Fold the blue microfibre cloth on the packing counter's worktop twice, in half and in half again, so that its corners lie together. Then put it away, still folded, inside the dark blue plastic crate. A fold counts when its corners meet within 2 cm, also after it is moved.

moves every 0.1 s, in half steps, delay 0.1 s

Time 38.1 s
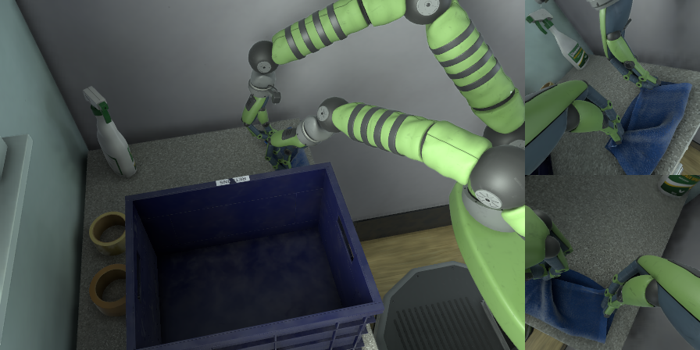C552 R497731475548587512416550479000t515537645i524546644m506546644e578631473 L505731444500600500597500475000t515465646i523457643m506453645e591647367

R508492486491482525500t500484501i501513501m500507499
R512492483489480530500t500483501i501514500m500514500
R512492483486478531500t500488500i499510499
R512494483484476530500i498505499m500508501
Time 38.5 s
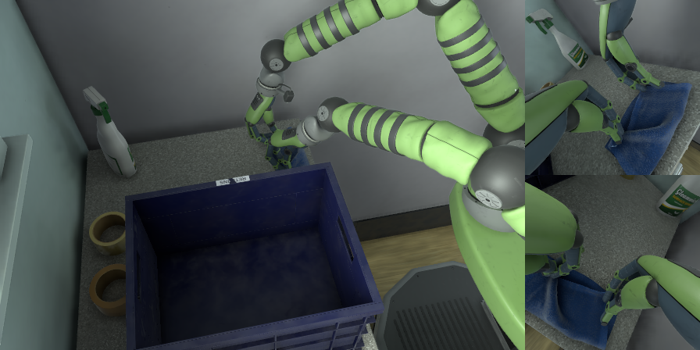C552 R498731472534593512413536467021t515522647i525559645m506557643e584628476 L505731444500600500597500475000t515465646i523457643m506453645e591647367

R510494483482476529500
R512494483483476528500t500499500i499500500
R511496485481476527500
R511498485481476527500
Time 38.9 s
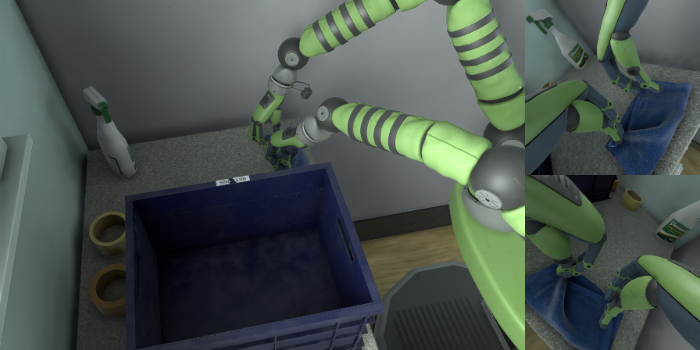C552 R498731469516599506414517452026t515521647i523562644m506562644e592625481 L505731444500600500597500475000t515465646i523457643m506453645e591647367

R509508489483480523500
R506520492488486517500
R504524495
R503516497497498503500
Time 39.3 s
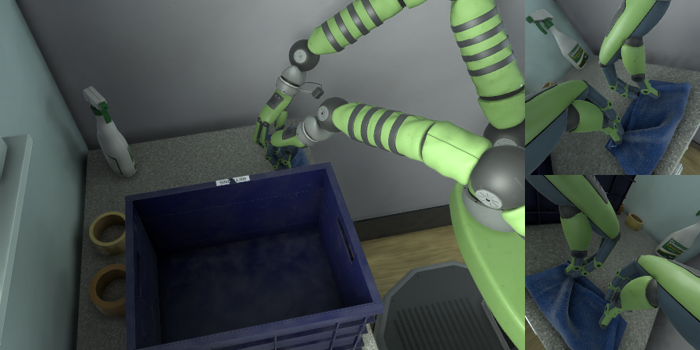C552 R499733467503600498419501442027t515520647i523562644m506562644e597626488 L505731444500600500597500475000t515465646i523457643m506453645e591647367

hold
hold
hold
R500500496506498492500
R498502495510500487500t500503500i500497500m500497500
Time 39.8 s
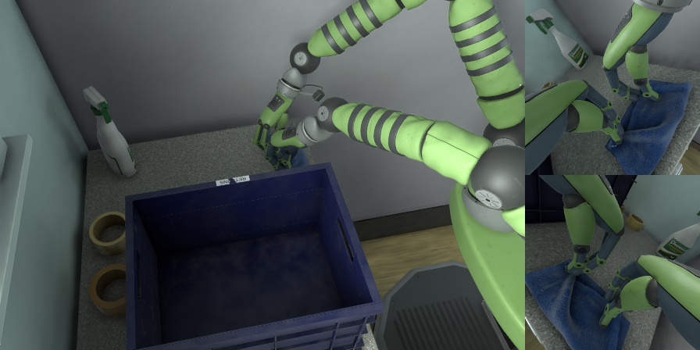C552 R499735467502600498419500441027t515520647i523562644m506562644e596627490 L505731444500600500597500475000t515465646i523457643m506453645e591647367

R498502495510500487500t500505500i500495500m500495500
Rm500495500
Rt500505500i500495500m500495500
Rt500505500i500495500m500495500
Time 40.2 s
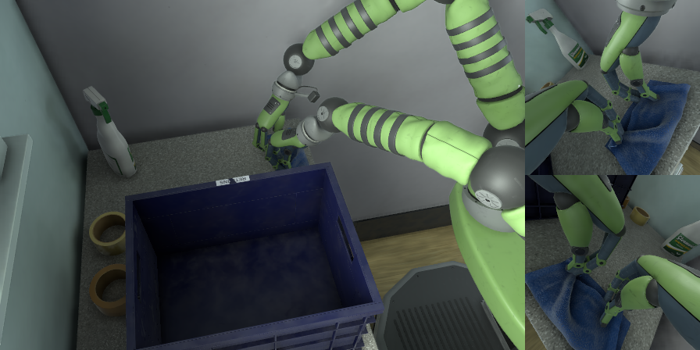C552 R498735467509600502419508441019t515523647i523557644m506557644e593627487 L505731443500600500597500475000t515465646i523457643m506453645e591647367

Rt500505500i500495500m500495500
Rt500505500i500495500m500495500
Rt500505500i500495500m500495500
Ri500495500m500494500
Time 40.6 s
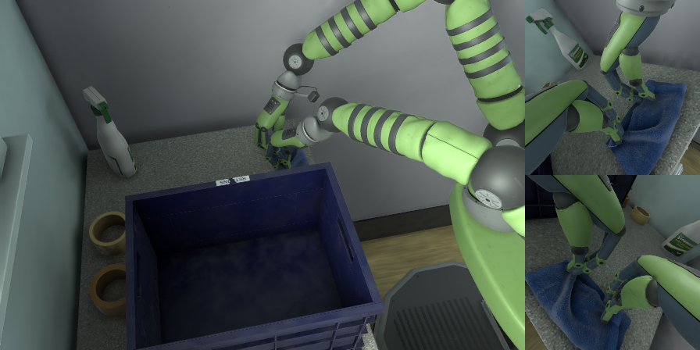C552 R498735467509600502419509441010t515527646i523552644m506552644e593627486 L505731444500600500597500475000t515465646i523457643m506453645e591647367

Rt500505500i500494500m500494500
Rt499500500i500494500m500494499
R503498499i499493499m500493499
Ri499497499m500498499
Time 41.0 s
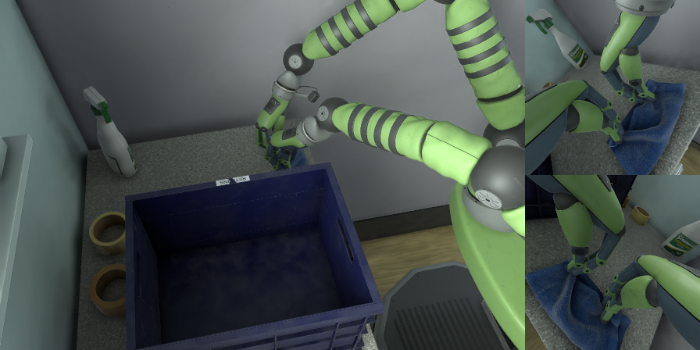C552 R498735467509600502419509441006t515527646i524547645m506548645e593627486 L505731444500600500597500475000t515465646i523457643m506453645e591647367

Rt500508500i498496498m500497498
Rt500513500i498494496m500497497
Rt501516500i498492496m500495497
R503496499i498493496
R504488502500502500500
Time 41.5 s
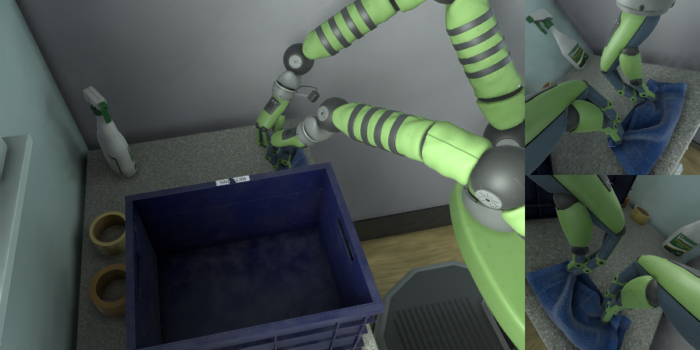C552 R498735467509600502419509441004t515526647i523544644m506546644e593627486 L505731444500600500597500475000t515465646i523457643m506453645e591647367

R505478504500506500500
R506470505500508500500
R506470505500508500500t501514499
R505478502
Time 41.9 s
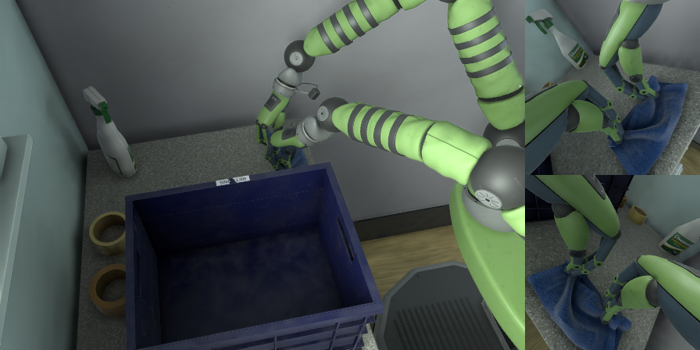C552 R499732468509600502418509444004t515527647i523545644m506546644e595626486 L505731444500600500597500475000t515465646i523457643m506453645e591647367

R504488502
hold
hold
hold
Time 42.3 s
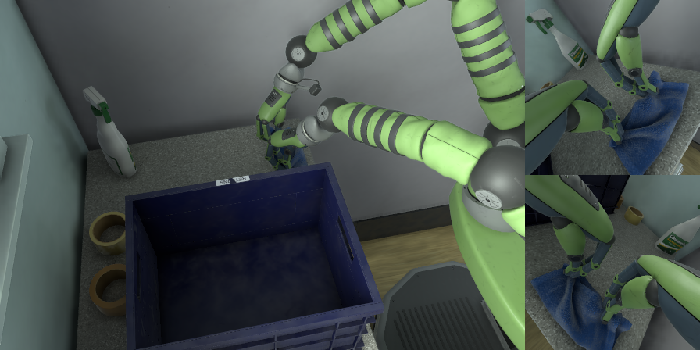C552 R499730468509600502417509445004t515527646i523545644m506546644e596625485 L505731444500600500597500475000t515465646i523457643m506453645e591647367

hold
R502510495500494500500
R503520493500490500500
R503520493500490500500t501509500i499499498m500500498
Rt500500501i500509499m500509499
